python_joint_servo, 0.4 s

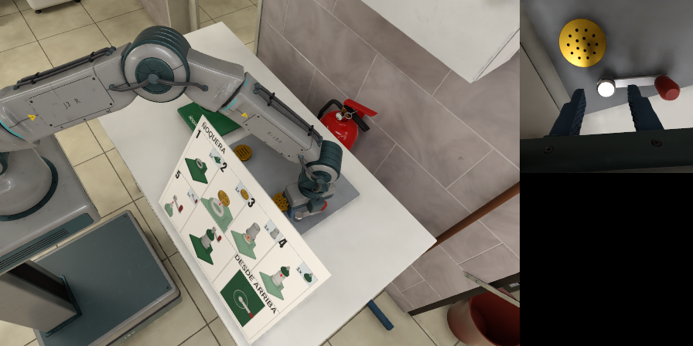R joints 23 62 -24 68 25 56 55, 582 -379 60, -1 0 -100, 97 -26 -1, 46. Torso joints 573. Base. Camera 218 -567 841, 37 36 -85, 80 -60 9
arm.servo_j([0.406, 1.074, -0.416, 1.189, 0.434, 0.972, 0.958])
arm.gripper.move(0.046)
torso.move(0.573)
base.move(0.000, 0.000, 0.000)

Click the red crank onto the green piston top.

arm.servo_j([0.412, 1.114, -0.405, 1.182, 0.443, 0.939, 0.955])
